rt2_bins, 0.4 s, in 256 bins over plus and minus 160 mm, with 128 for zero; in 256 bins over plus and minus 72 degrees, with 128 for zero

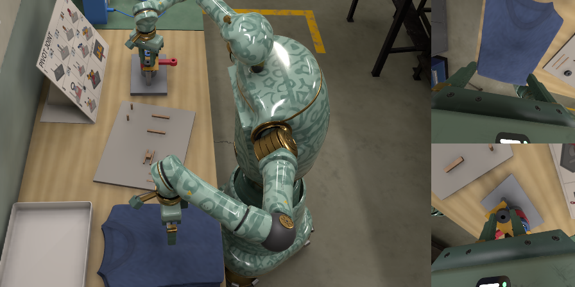R 450 -313 937, -1 -1 -100, 86 -51 -1, 30. L 438 415 1024, 0 0 -100, 0 -100 0, 110. Base. Camera 499 1082 2164, -15 -62 -77, -99 15 7

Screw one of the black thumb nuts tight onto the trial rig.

0 128 128 128 129 127 43 255 128 128 128 128 128 128 0 128 128 128
